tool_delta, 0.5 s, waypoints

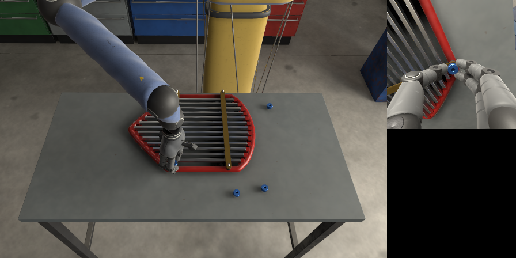R -60 961 549, 0 100 0, -45 0 -89, 16, tips 0 -19 176, 15 19 178, -15 19 178. Base. Camera 1881, 1 81 59, 100 -1 0

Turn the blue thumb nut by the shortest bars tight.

R497501500500499413506t500498499i500503500m500503500
